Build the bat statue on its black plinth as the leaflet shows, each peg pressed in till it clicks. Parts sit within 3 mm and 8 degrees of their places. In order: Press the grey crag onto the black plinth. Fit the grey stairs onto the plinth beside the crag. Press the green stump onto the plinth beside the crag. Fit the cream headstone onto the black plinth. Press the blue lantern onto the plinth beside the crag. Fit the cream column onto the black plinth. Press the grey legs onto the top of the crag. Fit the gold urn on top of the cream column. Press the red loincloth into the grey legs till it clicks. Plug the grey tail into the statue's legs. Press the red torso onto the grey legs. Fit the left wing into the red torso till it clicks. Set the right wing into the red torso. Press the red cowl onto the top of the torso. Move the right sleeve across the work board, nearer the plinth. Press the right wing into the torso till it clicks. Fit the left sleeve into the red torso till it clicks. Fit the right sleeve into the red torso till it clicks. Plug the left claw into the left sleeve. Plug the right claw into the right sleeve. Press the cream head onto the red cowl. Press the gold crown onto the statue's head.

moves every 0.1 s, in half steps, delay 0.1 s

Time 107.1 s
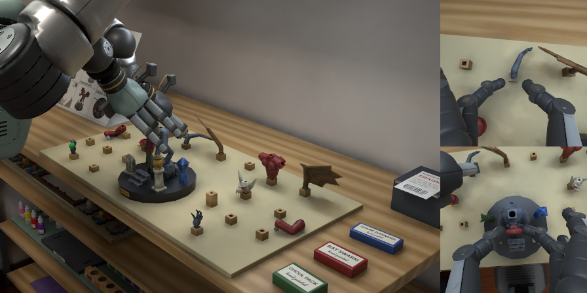C523 R463620562541584536565500424023t500479644i523578645m500520646r477577646e478510511 L475641617549576543566501425025t500522645i523399631m500480647r477397629e390541621

Rt500499500m500501500
hold
R500500498t500499500m500501500
hold
Rt500497500i500502499m500503500r500502499
Rt500497500
Rt500497500m500502500
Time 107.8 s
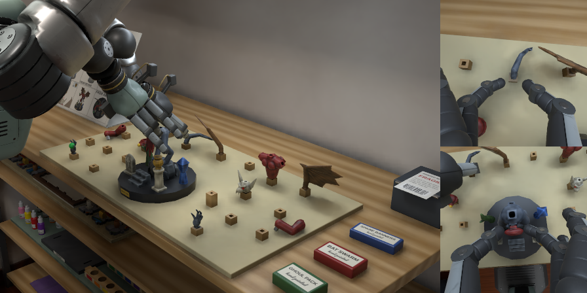C523 R463620562541584536565500424030t500476645i523578644m500523646r477578645e478510511 L475641617549576543566501425025t500522645i523399631m500480647r477397629e390541621

Ri500510495r500510494
R498496496i500513493r500514492
R495488493502500498500t500499500i500517490r500514492
R493480489t500502500i500516488m500499500r500517488
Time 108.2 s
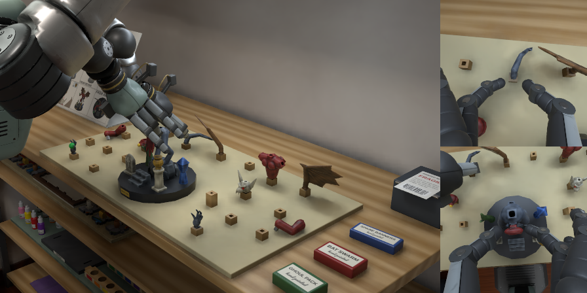C523 R462620562541584536565501424033t500474645i523589639m500525646r477589639e478509511 L475641617549576543566501425025t500522645i523399631m500480647r477397629e390541621

R492480487504500498500t500505500m500496500
R494484485506500497500
Rt500505500i500503498m500496500
Rt500505500m500496500
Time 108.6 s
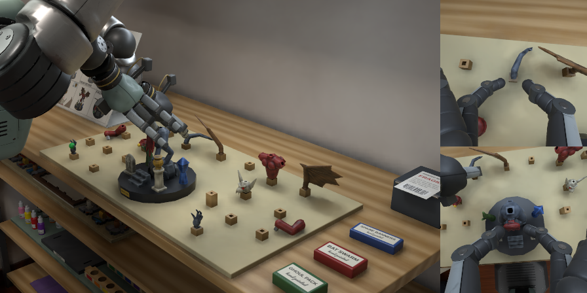C523 R461616560543582538565502424026t500478645i523602629m500522646r477602630e476507510 L475641617549576543566501425025t500522645i523399631m500480647r477397629e390541621

Rt500505500m500496500
Rt500505500m500496500
Rt500505500m500496500
Rt500505500m500496500
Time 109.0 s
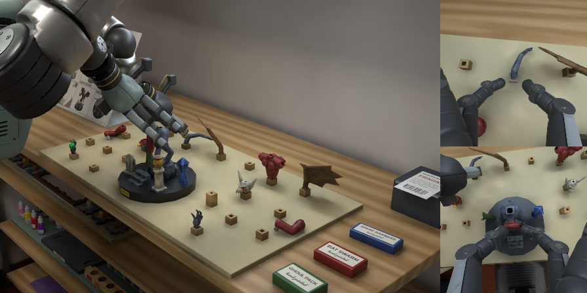C523 R461616560543582538565502424017t500483645i523603629m500517646r477603629e476506510 L475641617549576543566501425025t500522645i523399631m500480647r477397629e390541621

Rt500505500m500496500
Rt500505500m500496500
Rt500505500m500496500
Rt500505500m500496500
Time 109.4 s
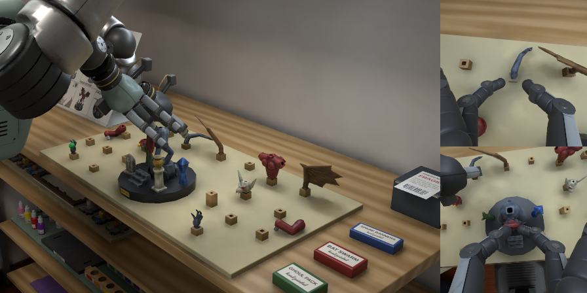C523 R461616560543582538565501424007t500488645i523603629m500513646r477603629e476506510 L475641617549576543566501425025t500522645i523399631m500480647r477397629e390541621

R502502498t500505500m500496500
R504508502t500504500m500496500
R504510502m500496500
R508512501m500495500
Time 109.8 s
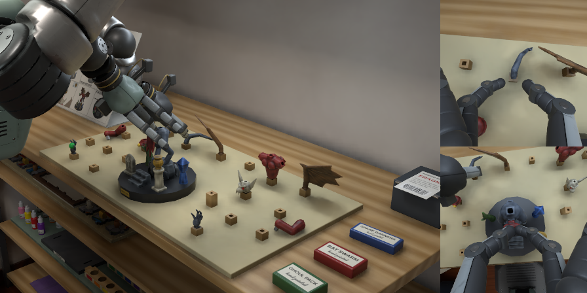C523 R461617560543582539565502424000t500494644i523603629m500509647r477603629e476507510 L475641617549576543566501425025t500522645i523399631m500480647r477397629e390541621

R510514503t500501499m500496498
R514516502t500506498i500497502m500489495r500498502
R517520504t500511495i500494505m500481490r500495505
R517522504t500514494i500494505m500477488r500493506
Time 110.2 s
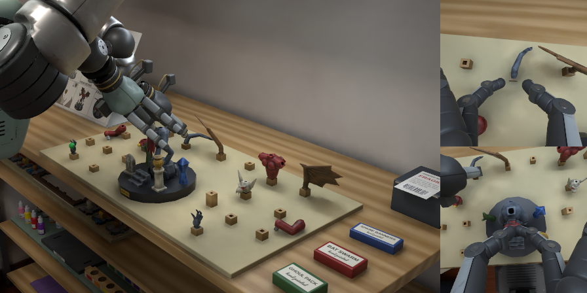C523 R461618561543582539565502424000t500495643i523601631m500508646r477602630e477508510 L474641616549576544566501425025t500522645i523399631m500480647r477397629e390542621

Ri500494505r500493506
R518520502i500494505r500494505
Ri500493505r500493505
Ri500493504
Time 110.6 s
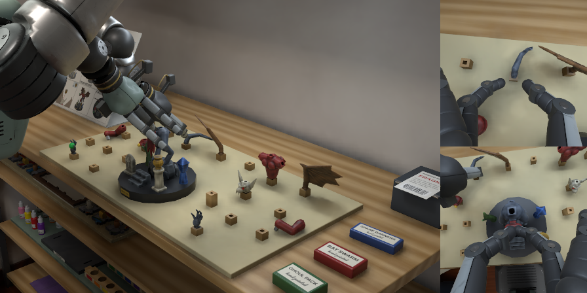C523 R461618561542581540565503424000t500495643i523594636m500508646r477594636e478508510 L474641617549576544566500425025t500522645i523399631m500480647r477397629e391542621

Rt500516492i500495503m500474485 L506502499
R514514500t500525485i500495503m500461473r500498501 L513512505500500502500
R510508497t500527482i500495503m500458467r500498501 L517522510
R503498492t500520488i500500499m500467478r500502499 L520522514502500502500
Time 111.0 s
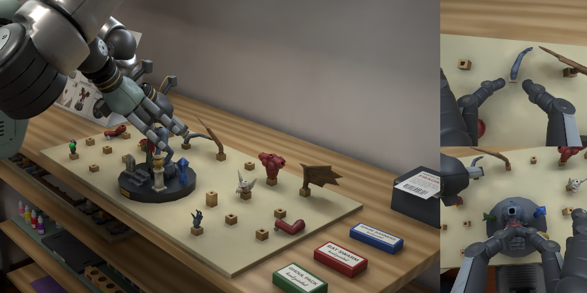C523 R461618561542582539565502424000t500496643i523587641m500507645r477589640e478508510 L476643617548576543566501425025t500522645i523399631m500480647r477397629e391543621

R499490488t500504498i500511493m500487494r500509493 L515518510502500502500e506526501
R495488491500500498500t500492502i500517488m500503501r500510492 L511514505e498526504
Rt500491502i500514490m500505501 L504508504e496522504
Rr500506495 L500502500e498512502
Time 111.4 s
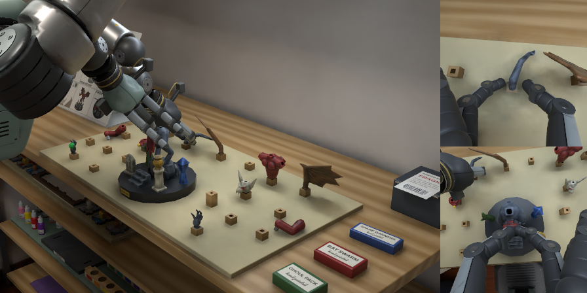C523 R462616560543582539565501424000t500492644i523598633m500508646r477594636e476507510 L480647620547576544566502425025t500522645i523399631m500480647r477397629e393547621

Rt500495501i500504496 Le500510502
Ri500502498
Rr500504497 Lt500498500m500502500
Ri500503497r500504497 Lt500495500m500505500
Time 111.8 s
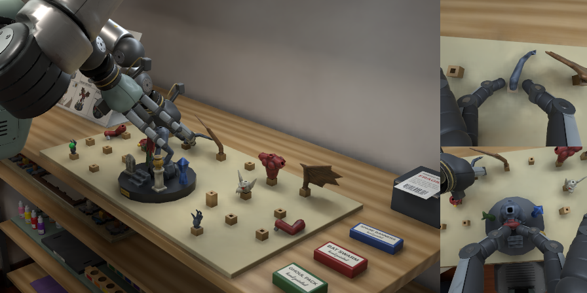C523 R461616560543582538565501424007t500487645i523600631m500512647r477596635e476506510 L479648620548576544566502425025t500522645i523399631m500480647r477397629e392549621

L500498498
Rr500504496 L500498498t500495500m500505500
Lt500495500m500505500
R500500498r500504496 Lt500495500m500505500
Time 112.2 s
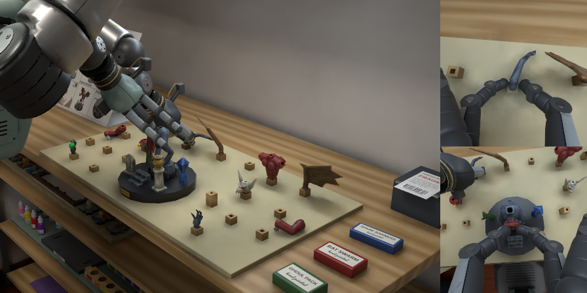C523 R461616560543582538565501424008t500486645i523600631m500512647r477599632e476506510 L480648620548576544566502425015t500517645i523399631m500485647r477397629e392549621

Rr500502498 Lt500495500m500505500
Lt500495500m500501500
Lt500489495i500500499m500518491r500503502
Rr500502498 Lt500478488i500503502m500535478r500506505
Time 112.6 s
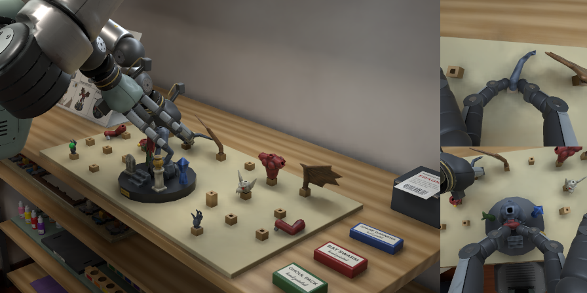C523 R461616560543582538565501424008t500486645i523600631m500512647r477597634e476507510 L480648620548576544566502425009t500514645i523399631m500487647r477397629e392549621

Lt500470480i500506505m500546465r500506505
Lt500471481i500506504r500506505
Li500504503r500506505
Lt500472483i500503502r500507505
